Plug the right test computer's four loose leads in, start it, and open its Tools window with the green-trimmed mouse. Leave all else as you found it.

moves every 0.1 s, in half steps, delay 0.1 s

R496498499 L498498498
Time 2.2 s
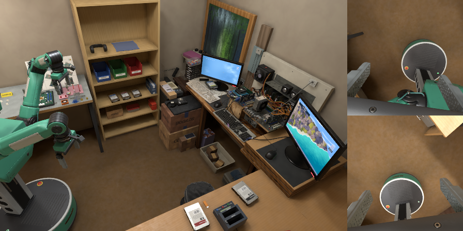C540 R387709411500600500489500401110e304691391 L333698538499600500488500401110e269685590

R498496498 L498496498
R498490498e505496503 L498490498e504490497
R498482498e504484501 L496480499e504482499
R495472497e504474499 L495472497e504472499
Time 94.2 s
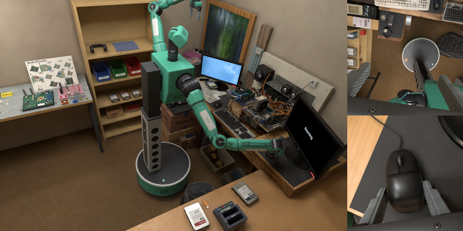C540 R694801505528587541582500443056e586756490 L549627712499600500543500410110e467614723

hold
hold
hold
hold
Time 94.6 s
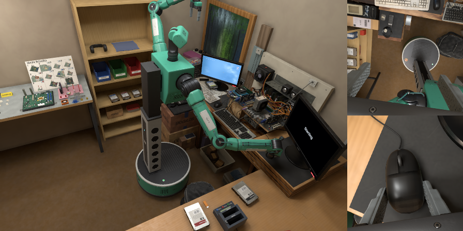C540 R694801505528587541582500443056e586756490 L549627712499600500543500410110e467614723

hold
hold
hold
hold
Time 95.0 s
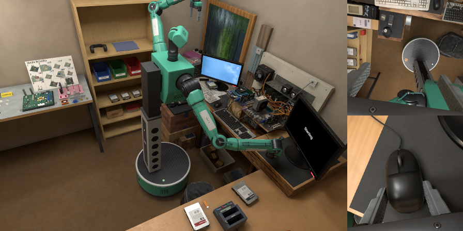C540 R694801505528587541582500443056e586756490 L549627712499600500543500410110e467614723

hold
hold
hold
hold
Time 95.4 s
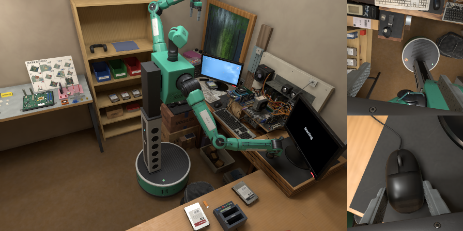C540 R694801505528587541582500443056e586756490 L549627712499600500543500410110e467614723

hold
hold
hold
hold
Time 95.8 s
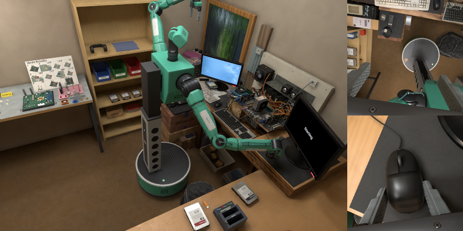C540 R694801505528587541582500443056e586756490 L549627712499600500543500410110e467614723

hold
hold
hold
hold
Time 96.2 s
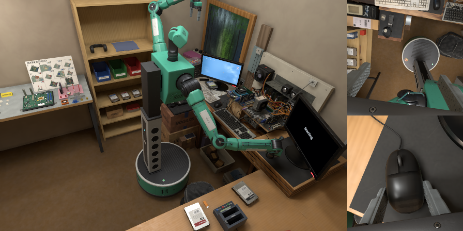C540 R694801505528587541582500443056e586756490 L549627712499600500543500410110e467614723

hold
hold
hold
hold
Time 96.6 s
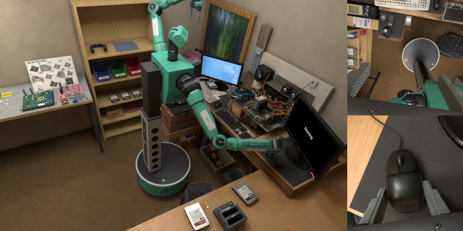C540 R694801505528587541582500443056e586756490 L549627712499600500543500410110e467614723

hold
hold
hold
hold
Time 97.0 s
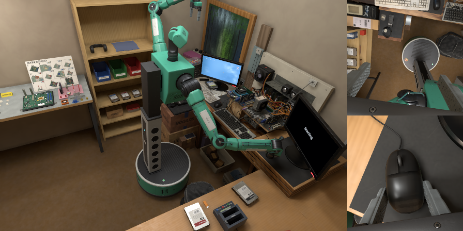C540 R694801505528587541582500443056e586756490 L549627712499600500543500410110e467614723

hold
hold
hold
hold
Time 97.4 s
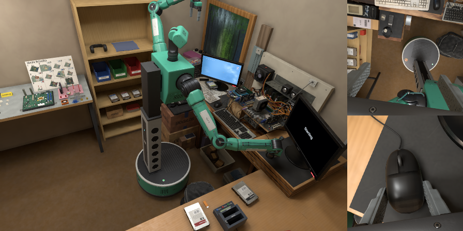C540 R694801505528587541582500443056e586756490 L549627712499600500543500410110e467614723

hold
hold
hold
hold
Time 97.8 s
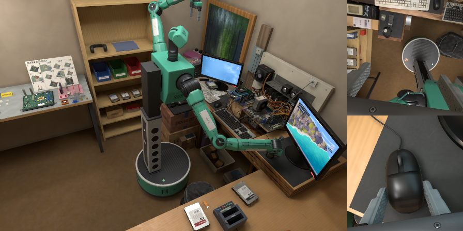C540 R694801505528587541582500443056e586756490 L549627712499600500543500410110e467614723

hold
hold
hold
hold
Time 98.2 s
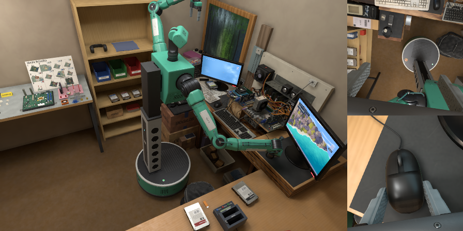C540 R694801505528587541582500443056e586756490 L549627712499600500543500410110e467614723

R502498504
R511498505
R519498506
R523498507
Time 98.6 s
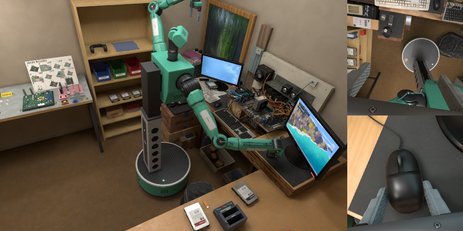C540 R696801506528587541582500443056e587756491 L548627712499600500543500410110e467614723

R525498507
R525498507
R527498507
R525498507
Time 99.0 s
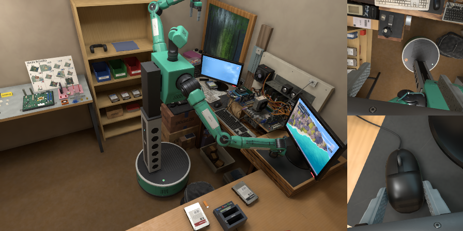C540 R702801507528587541583500444056e593754494 L549627712499600500543500410110e467614723

R521498506
R515498504
hold
hold
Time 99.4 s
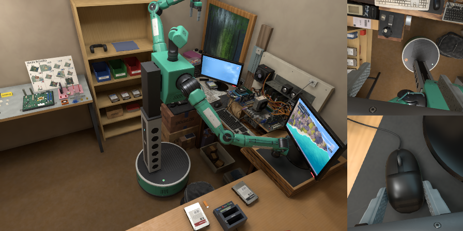C540 R706801508528587541583501444056e598752498 L549627712499600500543500410110e467614723

hold
R498498500500500498516
hold
hold
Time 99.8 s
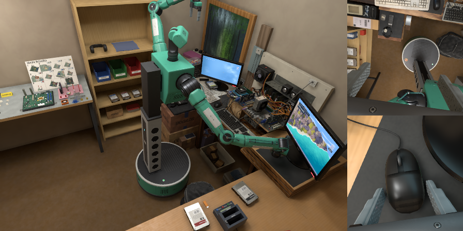C540 R706802508528587541583500444072e598752498 L549627712499600500543500410110e467614723

hold
R498488502500500500512
R496472502
R498460500500504500500
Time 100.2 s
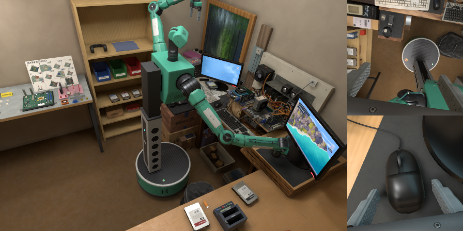C540 R706800508528587541583500444084e598752498 L549627712499600500543500410110e467614723

R498460498500510504500
R498468500501520506500
R498480500501530508500
R498490500503536510500
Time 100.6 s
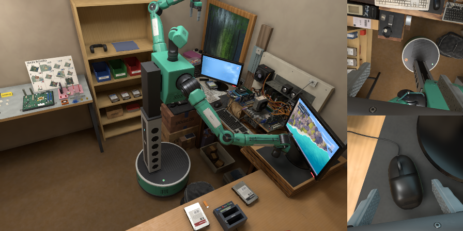C540 R706794508530588538576503435084e597751496 L549627712499600500543500410110e467614723

R498494500503538510500
R496496500503538510500
R496496498503538512500
R496496500501536512500
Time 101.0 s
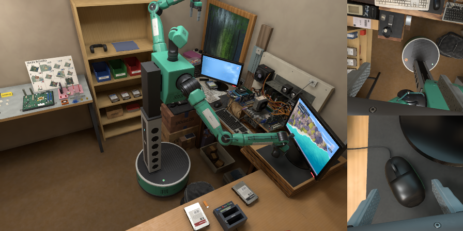C540 R706793508533589532555509417084e596753496 L549627712499600500543500410110e467614723

R496498500501536510500
R496500500503538510500
R494500501503538510500
R494500501501536512500
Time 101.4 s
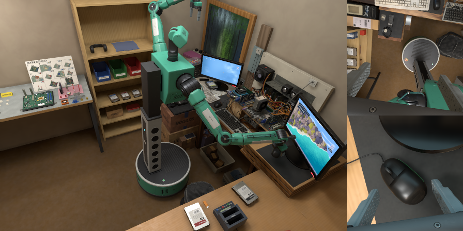C540 R706793508533591524529515405084e595754497 L549627712499600500543500410110e467614723

R494502501501536512500
R496502500503538510500
R496502500503538510500
R496502498503538510500
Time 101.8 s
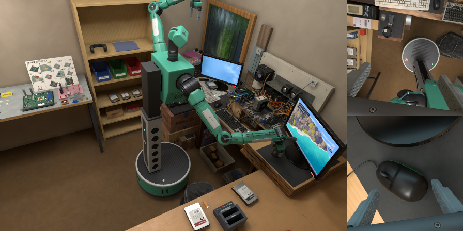C540 R705794507531594517500518402084e596756499 L549627712499600500543500410110e467614723

R496504498501536510500
R496510498501530508500
R496518500501516506500
R496522500
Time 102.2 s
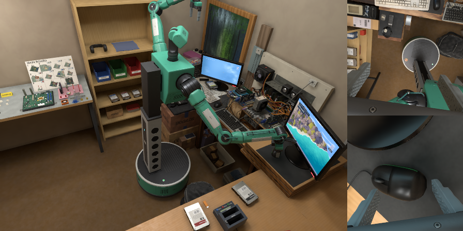C540 R705796507528595511476518405084e597757502 L549627712499600500543500410110e467614723

R496522500500500500500
R496520500
R498512500
R498500500500500500510
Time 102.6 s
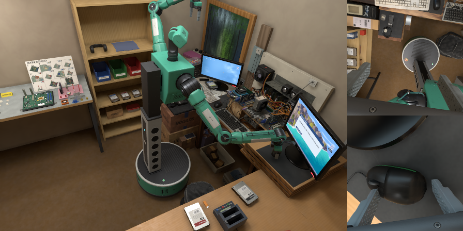C540 R705800507528595512475519405084e597758503 L548627712499600500543500410110e467614723

R498480500
R498458498
R498444498
R496454500
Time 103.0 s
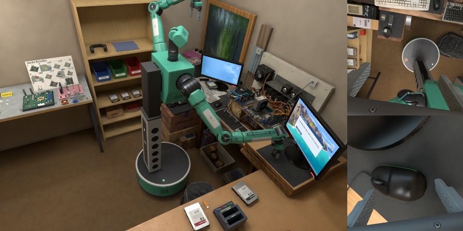C540 R705795507528595511475519405094e597757502 L549627712499600500543500410110e467614723

R496474502
hold
hold
hold
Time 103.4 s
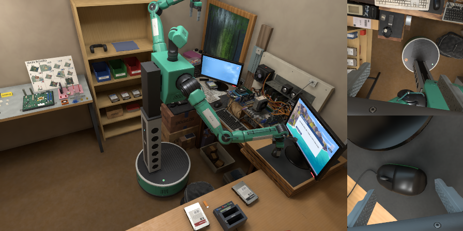C540 R705791507528595511475519405094e598755501 L548627712499600500543500410110e467614723

R481488496
R461476490
R438462485e457516473
R424456483
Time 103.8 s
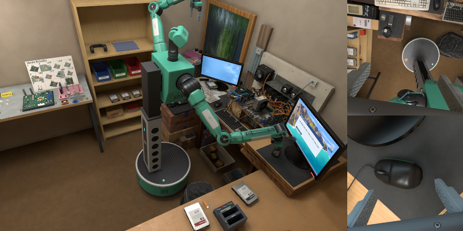C540 R700788506528595511475518405094e595756499 L549627712499600500543500410110e467614723

R417452481
R417450481
R417450481
R419454481
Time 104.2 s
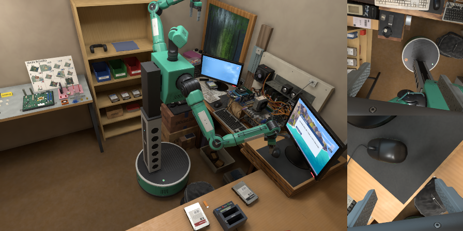C540 R683778502528595511475519405094e582760491 L548627712499600500543500410110e467614723

R432462484
R450470488e469494475
R473484495e484490480
R490494499
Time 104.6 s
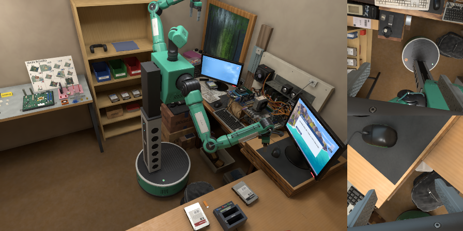C540 R670771498528595511475518405094e573760485 L548627712499600500543500410110e467614723

hold
hold
hold
hold
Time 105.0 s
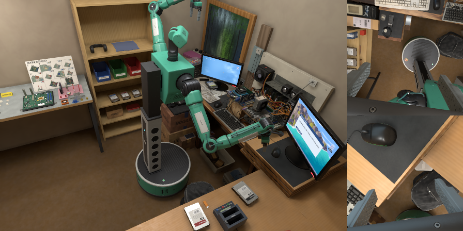C540 R670771499528595511475519405094e572760484 L549627712499600500543500410110e467614723

hold
hold
hold
hold
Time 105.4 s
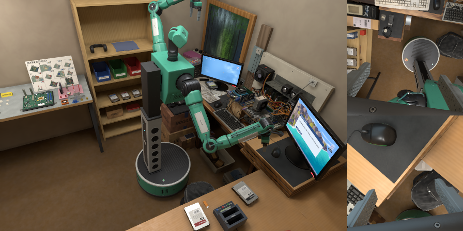C540 R670771498528595511475519405094e572760484 L549627712499600500543500410110e467614723

hold
hold
hold
hold
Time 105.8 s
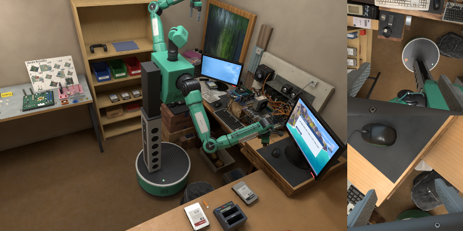C540 R670771499528595511475519405094e572760484 L549627712499600500543500410110e467614723

hold
hold
hold
hold
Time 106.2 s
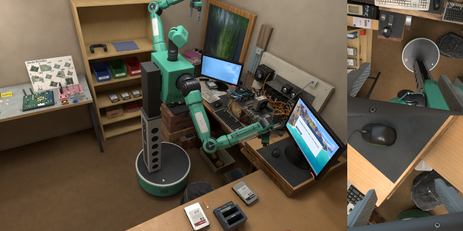C540 R670771499528595511475519405094e572760484 L549627712499600500543500410110e467614723

done
